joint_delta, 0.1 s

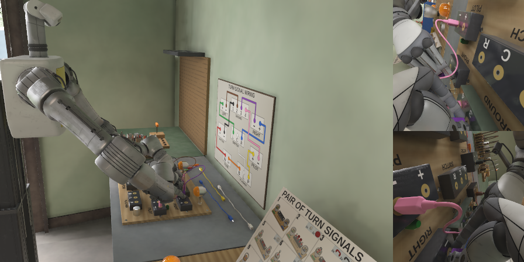R joints 45 55 -87 94 -52 -2 57, 580 -134 53, 67 10 -74, -13 99 1, 0, tips 17 41 134, 18 62 135, 7 49 67, -11 46 60. L joints 26 25 -58 100 18 -38 -35, 599 -22 53, 67 -5 -74, 5 100 -3, 0, tips 17 -41 133, 18 -62 135, 7 -48 68, -11 -47 60. Torso joints 885. Base. Camera 280 -1317 680, 28 92 -27, 96 -28 3

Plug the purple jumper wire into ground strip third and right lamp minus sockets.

R497496504492500505498500t504533484i506467483m500500500r500499500 L501499499492504504499501t503474489i504526487m500500500r500500500 B500500500
